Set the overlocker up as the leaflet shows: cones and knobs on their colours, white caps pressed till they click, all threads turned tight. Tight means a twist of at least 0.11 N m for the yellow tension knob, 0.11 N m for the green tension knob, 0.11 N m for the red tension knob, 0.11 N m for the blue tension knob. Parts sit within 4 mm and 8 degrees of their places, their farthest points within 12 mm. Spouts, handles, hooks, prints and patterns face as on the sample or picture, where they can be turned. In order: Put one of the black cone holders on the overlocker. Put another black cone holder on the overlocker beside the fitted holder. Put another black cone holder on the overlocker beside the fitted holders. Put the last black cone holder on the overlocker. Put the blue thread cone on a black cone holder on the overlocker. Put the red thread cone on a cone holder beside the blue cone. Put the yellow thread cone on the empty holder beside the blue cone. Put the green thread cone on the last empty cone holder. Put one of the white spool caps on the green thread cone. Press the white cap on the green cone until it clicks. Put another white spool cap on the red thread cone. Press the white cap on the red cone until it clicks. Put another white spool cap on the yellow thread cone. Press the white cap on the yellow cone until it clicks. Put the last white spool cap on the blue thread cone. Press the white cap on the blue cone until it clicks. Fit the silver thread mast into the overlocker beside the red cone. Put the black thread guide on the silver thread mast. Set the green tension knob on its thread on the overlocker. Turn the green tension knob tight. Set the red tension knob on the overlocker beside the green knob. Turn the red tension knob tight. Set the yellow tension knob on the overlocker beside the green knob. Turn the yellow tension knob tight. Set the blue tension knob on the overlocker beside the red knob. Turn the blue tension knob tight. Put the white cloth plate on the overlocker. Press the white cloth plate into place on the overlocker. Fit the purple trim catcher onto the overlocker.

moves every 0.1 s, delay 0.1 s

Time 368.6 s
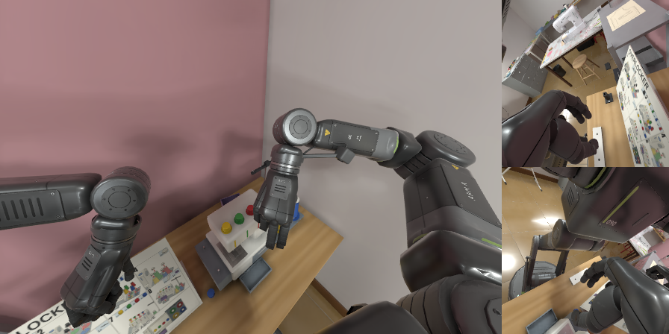C540 R513593302500600503474503404048t514515625i523579626m506579625r490540566l479539559e588558327 L433600277500600500549500587035t516478624i524429626m506428625r490460566l478460559e383534265

R475539495503482500500
R475539495503482500500
R475540496503482500500
R475540496503482500500
R475540495503482500500e458517505
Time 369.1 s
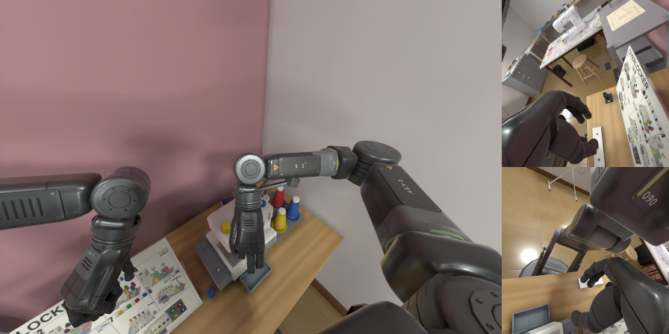C540 R499616301500600508508508401048t514515625i523579626m506579625r490540566l479539559e566569334 L433600277500600500549500587035t516478624i524429626m506428625r490460566l478460559e383534265

R476540495503483500500
R476539496503483500500
R476539496503482500500
R476540496503482500500
R476540496503482500500
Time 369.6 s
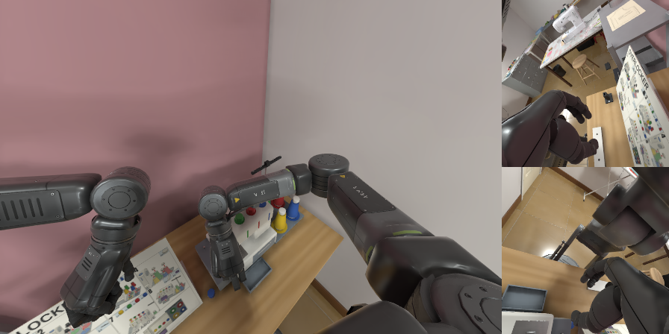C540 R487636299497599512537512408048t514515625i523579626m506579625r490540566l479539559e548577333 L433600277500600500549500587035t516478624i524429626m506428625r490460566l478460559e383534265

R476539496503482500500
R476540496503482500500
R477540496503483500500
R477540496503483500500
R476540496503482500500e465521475
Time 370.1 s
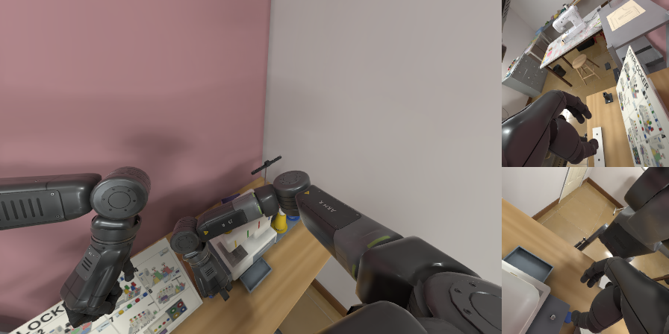C540 R472661298494599516568516429048t514515625i523579626m506579625r490540566l479539559e523589324 L433600277500600500549500587035t516478624i524429626m506428625r490460566l478460559e383534265

R479540497502484500500e474531470
R483540497502487500500e482536468
R491534498e491531473
R499523499501498501500e499522482
R502512500e502511491
